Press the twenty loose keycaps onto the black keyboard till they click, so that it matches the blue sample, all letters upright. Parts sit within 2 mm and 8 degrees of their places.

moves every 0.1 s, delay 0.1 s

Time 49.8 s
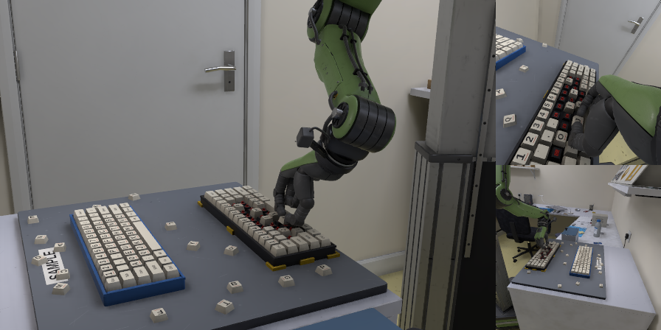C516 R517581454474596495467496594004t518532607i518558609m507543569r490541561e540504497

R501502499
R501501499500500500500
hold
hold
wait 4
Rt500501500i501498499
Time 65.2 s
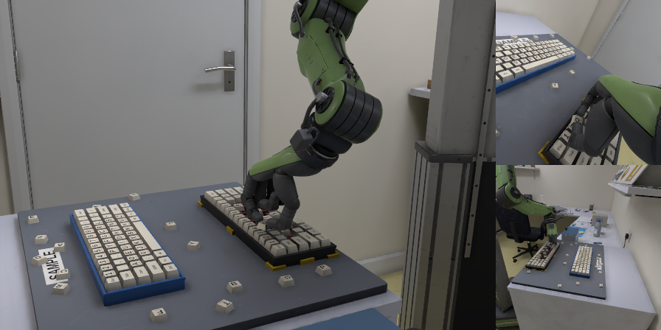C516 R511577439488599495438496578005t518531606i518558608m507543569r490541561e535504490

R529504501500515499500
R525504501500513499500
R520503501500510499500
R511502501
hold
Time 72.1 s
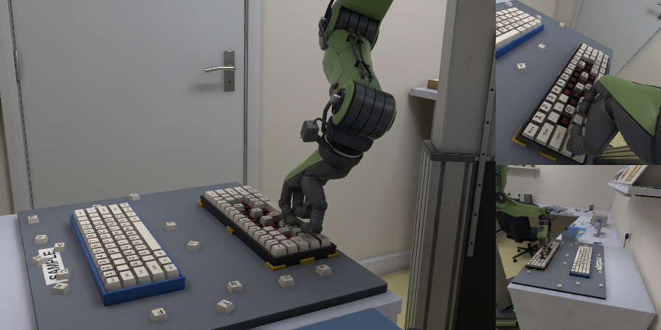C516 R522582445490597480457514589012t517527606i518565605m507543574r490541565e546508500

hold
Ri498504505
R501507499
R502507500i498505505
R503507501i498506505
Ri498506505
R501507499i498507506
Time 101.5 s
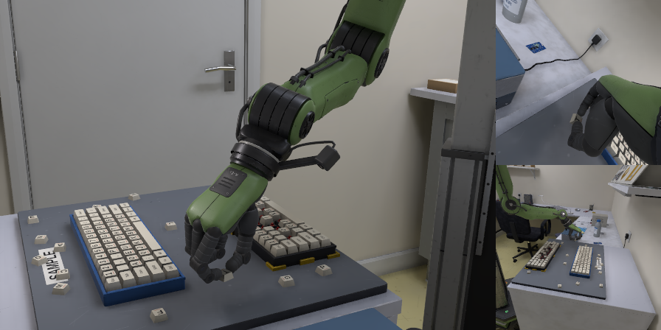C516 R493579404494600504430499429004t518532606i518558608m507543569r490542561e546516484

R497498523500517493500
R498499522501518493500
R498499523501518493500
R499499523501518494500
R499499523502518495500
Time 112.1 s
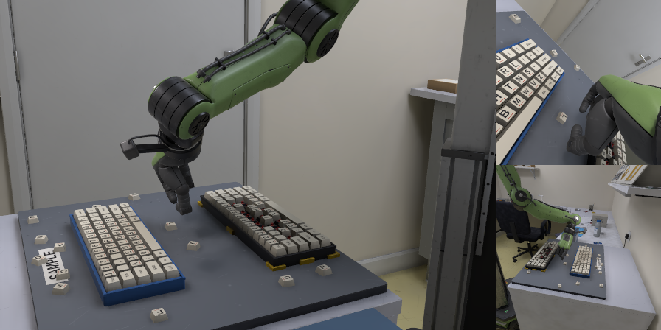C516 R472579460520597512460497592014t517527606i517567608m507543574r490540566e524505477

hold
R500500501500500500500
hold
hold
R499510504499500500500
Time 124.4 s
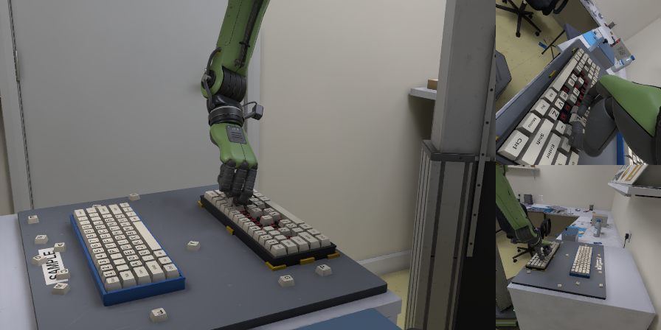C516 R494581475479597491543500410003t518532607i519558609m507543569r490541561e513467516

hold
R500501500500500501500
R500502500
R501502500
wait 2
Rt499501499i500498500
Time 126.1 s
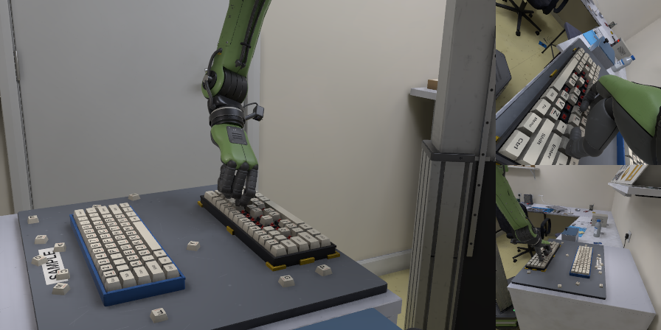C516 R494581475478597491543501410018t517523606i517569607m506543573r490540565e513466516

R494494510508494504500
R493498512506496505500t500503500
R496500508504499503500
R499501504503502501500
R501502501502504501500
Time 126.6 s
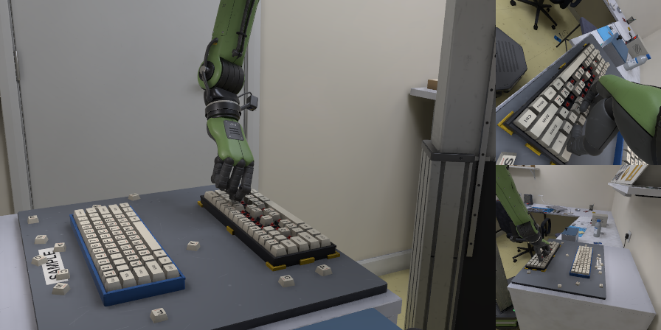C516 R491580481472596502548515413014t517527606i517568607m506543574r490541566e510461515

R501504500502505501500
R501504499501504501500
R500503500500503501500i500500501
R500503501
R499504502500501501500i499502503
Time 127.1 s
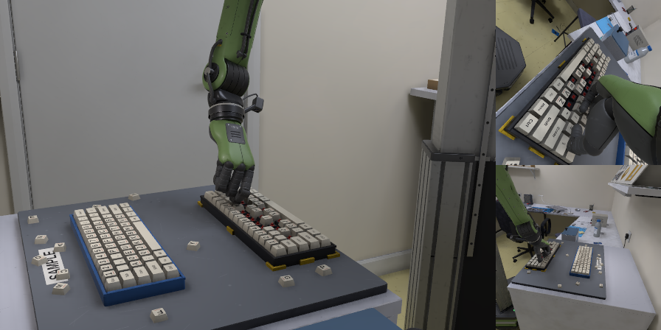C516 R491581480472596504542516411012t517527606i518565605m506543574r490541566e511463515

R499504502500501501500i499503504
hold
Ri498505505
Ri498506506
hold
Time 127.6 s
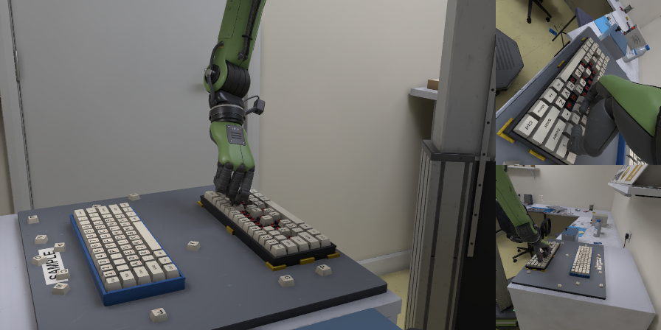C516 R491581480472596503541515410012t517527606i518564605m506543574r490541566e511464516

R498502502i498507507
R497502501i498508507
Ri498509507
Ri498510507
R499503503
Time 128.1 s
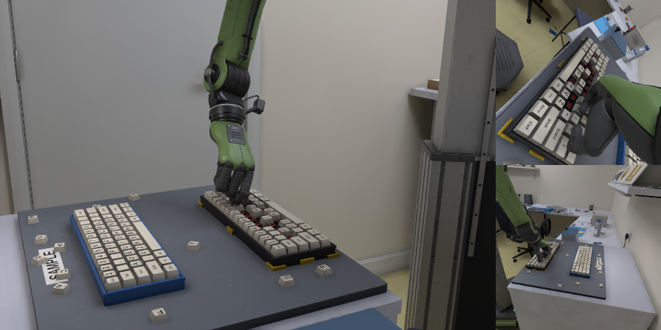C516 R491581480472596503542515410012t517527606i518564606m506543574r490541566e511464516

R500503504i497511507
hold
R500502504501500501500i497512507
R499499503501497501500i497513508
R498495501500493500500i497513507
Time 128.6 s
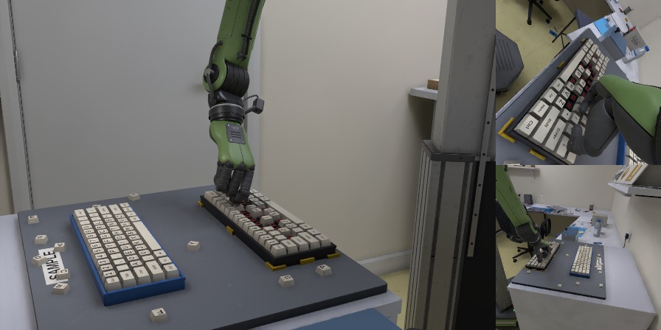C516 R491581481473596503543515411013t517527606i517566608m506543574r490541566e511463515

R500491495497490498500i498512506
R501490489494489497500
R501492492495493498500i500498498
Ri501491495
Ri502491495
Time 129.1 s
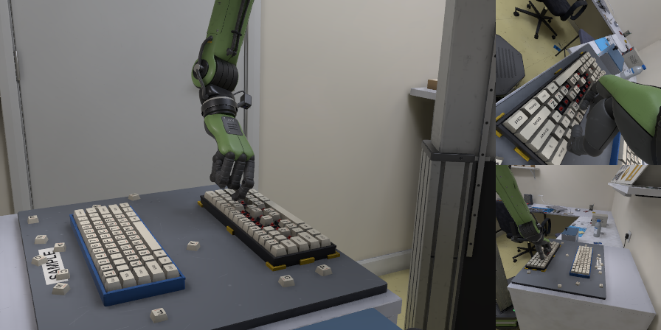C516 R492577477476597492555507417015t517527606i516571610m506543574r490541566e509461513

R501500501
hold
Ri500499499
R499500493500502500500
R496500482501506499500
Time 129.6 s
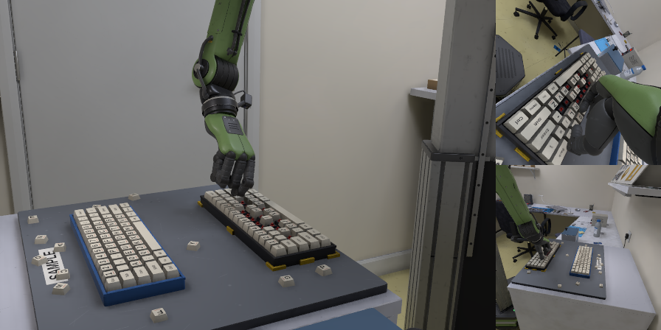C516 R492577477476597493554507416013t517527606i517567608m506543574r490541566e509461513

R493499470501511498500
R491499460501515497500
R490498455500517497500
R489497455499518498500
R490496457498519499500
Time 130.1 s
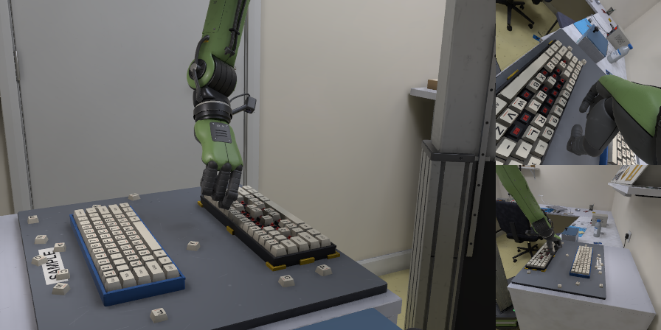C516 R487576456480598500530506405013t517527606i517567608m506543574r490541566e505463507

R491496460497519499500
R492497464497519500500
R492498467496519500500
R493499469496518500500
R493499470496518501500
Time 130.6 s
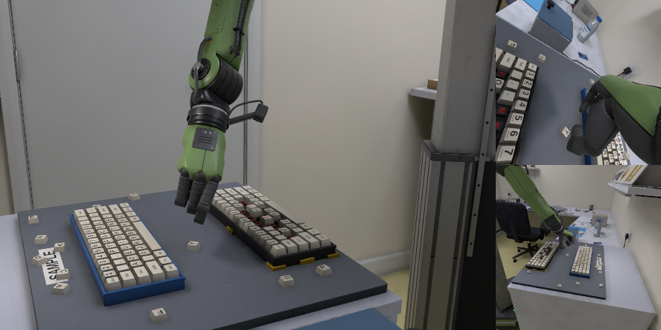C516 R483575437481598501495500400013t517527606i517567608m506543574r490541566e506469503

R493500471495519500500
R494500472495519500500
R494501473495518500500
R494501473495518500500
R494501474496518499500
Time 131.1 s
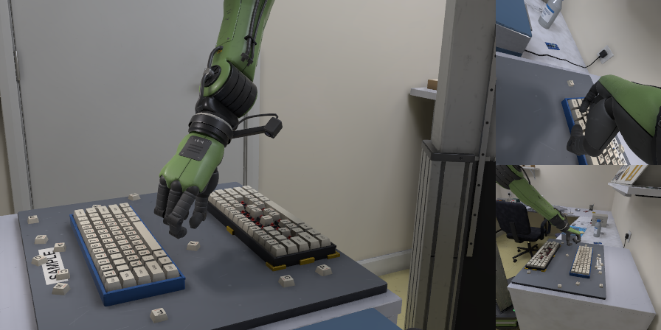C516 R479575423482598499461492408013t517527606i517567608m506543574r490541566e511481499

R494502474496518499500
R493503473496519498500
R493504473496519498500
R494504474497518497500
R494505474497518496500
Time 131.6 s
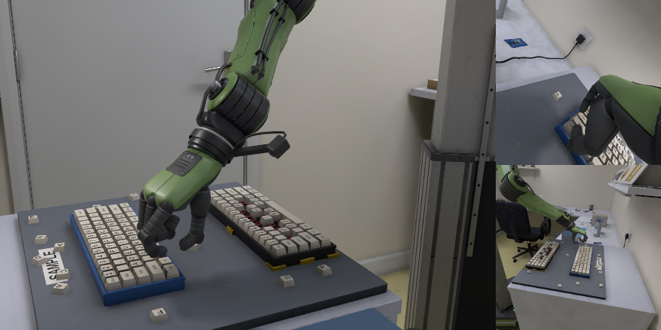C516 R476577409486599498432489428013t517527606i517567608m506543574r490541566e518494489

R495505475498518496500
R496506476499518495500
R497505479499516495500
R498504483500512496500
R498502489500508498500
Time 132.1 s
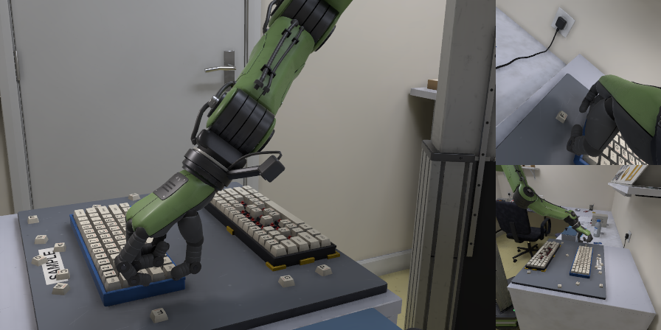C516 R475580397494600499412494452013t517527606i517567608m506543574r490541566e524503473

R499500496500504499500
hold
hold
hold
hold
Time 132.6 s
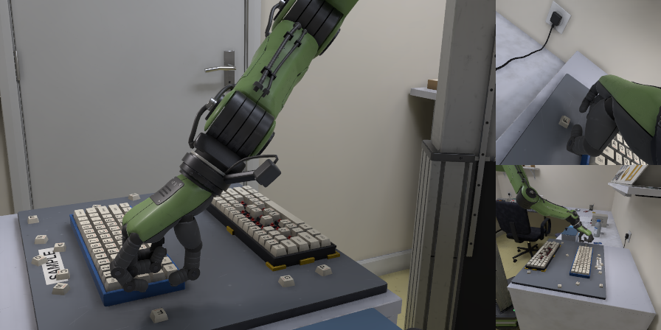C516 R475580396495600499411495455013t517527606i517567608m506543574r490541566e524504471

R499509495501499499500
R498517491501499498500
R499518492
R499514496500500498500
R500508499
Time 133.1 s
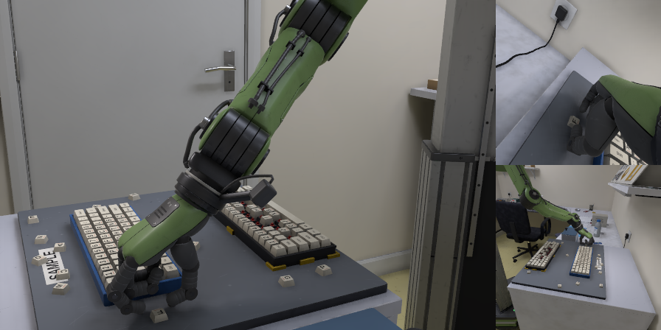C516 R475588393498600500411498455013t517527606i517567608m506543574r490541566e527506464

hold
hold
R500500500
hold
Rt501504500i501495500
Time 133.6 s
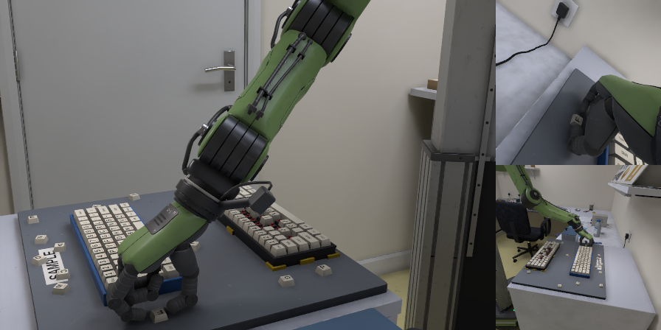C516 R475588393498600500411498455013t517527606i517567608m506543574r490541566e527506463

hold
Rt500504500i500495500
Ri500495500
Rt500502500i500495500
Rt500502500i501495500
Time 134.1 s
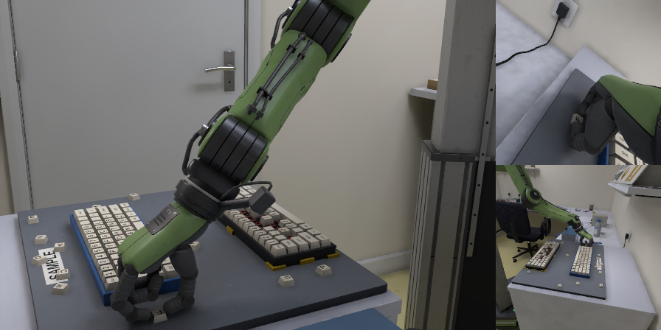C516 R475588393498600500411498455004t517532606i518560608m506543574r490541566e527506463

Rt500503500i501495500
Rt500500499i500498499m500501500
Rm500501498r500500498
Ri500499498
Rt500502499i500498499m500500498r500500498
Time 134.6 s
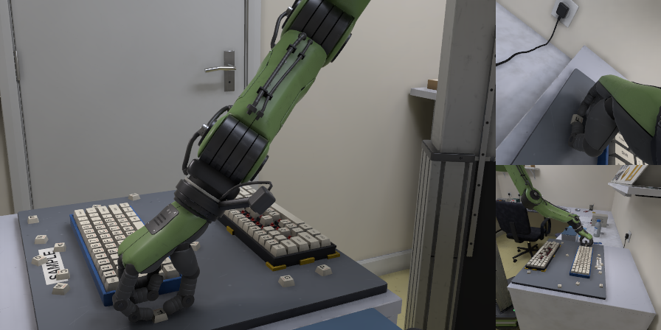C516 R475588393498600500411498455005t517532606i518559608m506544572r490541564e527506463

hold
hold
R500498500i501496498m500500498r500500499
R500497500500499501500t501502499r500500498
R500495500m500500498
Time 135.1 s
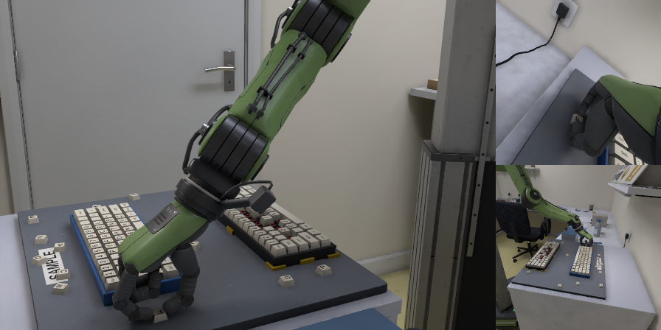C516 R475587393497600500411498454004t518532607i518559608m506544570r490541562e527506464

R500494500500498501500t500502499
R500494500500498501500
R500494500500498501500
R500496500
hold
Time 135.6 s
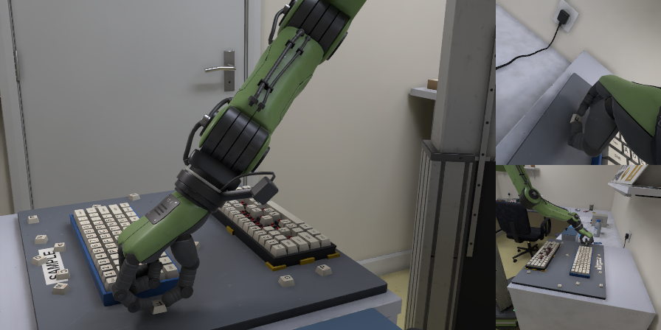C516 R474584393495600500413496452004t518532607i519559608m506544569r490541561e526505466

R501500500
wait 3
R500496500500499501500
R501492500
R502489503500500501500
R503488505500503500500
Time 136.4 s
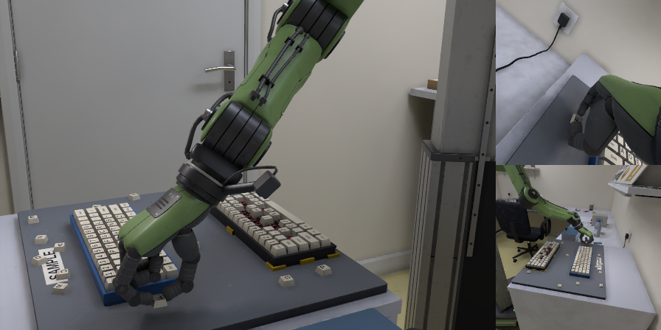C516 R475582393494600500413495451004t518532607i519559608m506544569r490541561e525505469

R505490509500508498500
R507494512500513497500
R509497514500515496500
R510498515500516496500
R511498516499516497500
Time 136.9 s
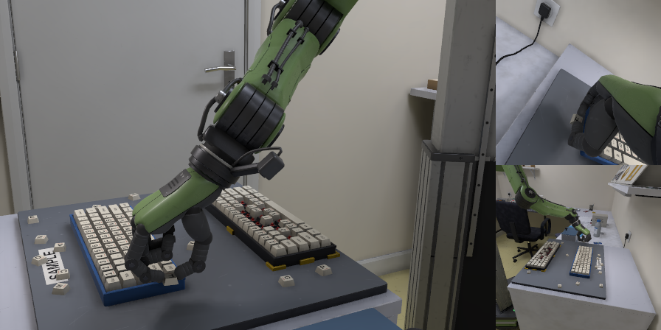C516 R479578400499600500404499472004t518532607i519559608m506544569r490541561e524504474

R511499516499517497500
R512499516500517497500
R513500516501517497500
R514500517501517498500
R514500518500518498500
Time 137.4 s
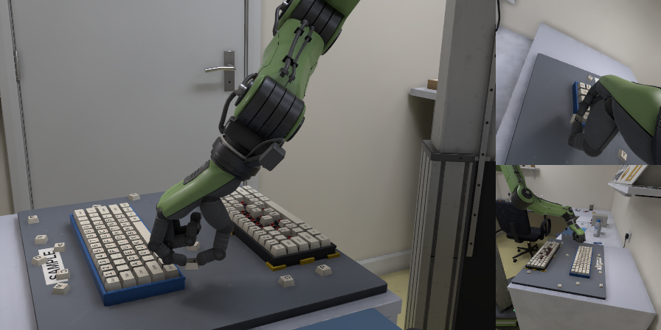C516 R485578409504600499400504504004t518532607i519559608m506544569r490541561e526504478

R515500518500518499500
R516500519501518499500
R517500519501519499500
R518501519501519500500
R518501520501519500500
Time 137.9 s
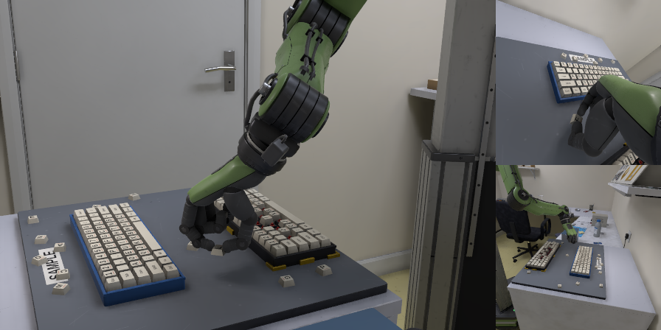C516 R494578419505600498408505538004t518532607i519559608m506544569r490541561e530506481

R519501520502519500500
R520502520502519501500
R521502520502519501500
R521503520502518501500
R521503519503517502500
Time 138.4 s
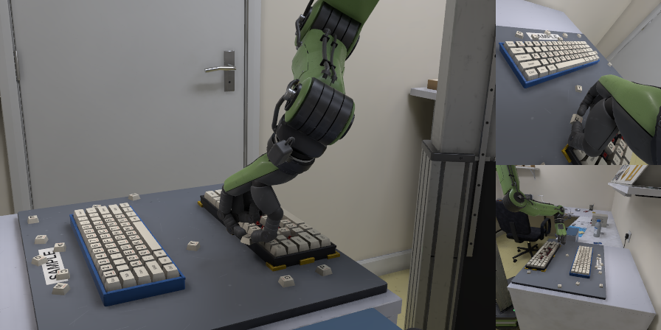C516 R506579432502600500429502570004t518532607i519559608m506544569r490541561e535509484

R518502516503515502500
R514502512502511501500
R508502507501506501500
R502501503501502500500
R500500500
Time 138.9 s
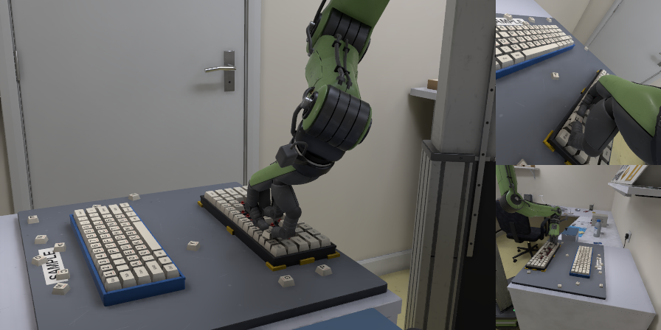C516 R510579436500600502439498579004t518532607i519559608m506544569r490541561e539510484

hold
B500500499
B500500490
B500500472
B500500455
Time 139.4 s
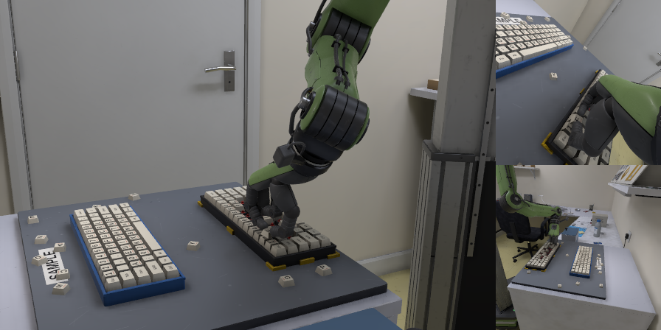C516 R509579440500600502442498581004t518532607i519559608m506544569r490541561e539510487

B500500445
R500500502 B500500445
R500500501 B500500453
B500500470
hold
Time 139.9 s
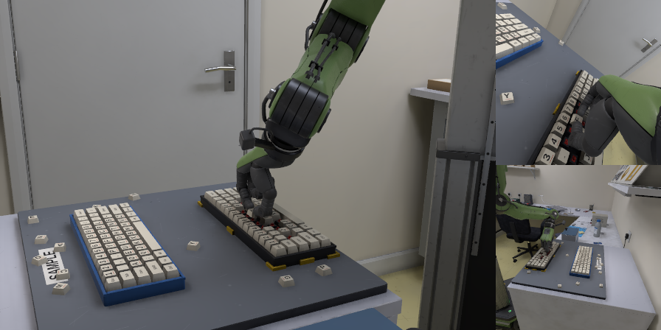C516 R504580460501600502457498590004t518532607i519559608m506544569r490541561e542510501

R500499498
hold
hold
hold
R500502501
